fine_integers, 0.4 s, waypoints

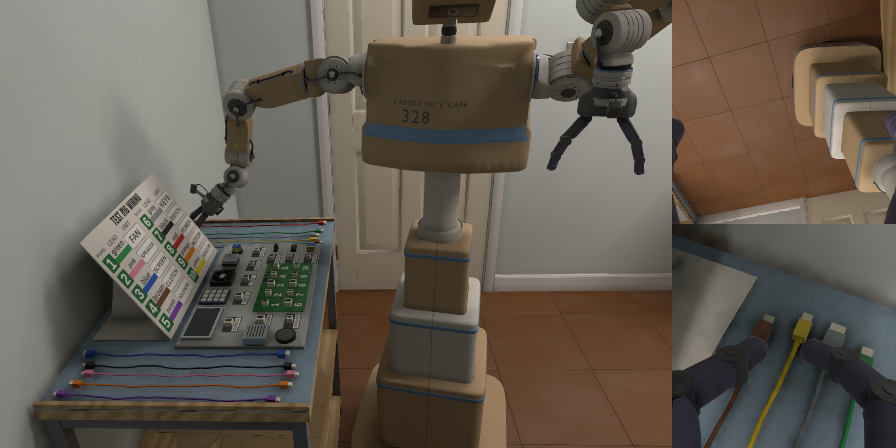R 100 -780 45, 42 -64 -64, -84 -55 0, 21, tips 0 -19 146, 0 18 146. L 360 303 416, 0 0 -100, 0 -100 0, 126, tips 0 75 146, 0 -74 147. Base. Camera 1364 98 772, -86 -26 -45, -27 96 -5
9952,-78009,4527,22276,-12092,10397,2060,0,-1881,14580,0,1839,14639,35968,30283,41632,31411,3,-27,12610,0,7456,14602,0,-7401,14657,0,0,0

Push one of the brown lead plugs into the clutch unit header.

13033,-79245,2342,21626,-12745,10075,607,0,-1762,14606,0,1697,14661,36039,30260,41610,31402,4,-17,12610,0,7456,14602,0,-7401,14657,8,-4,5
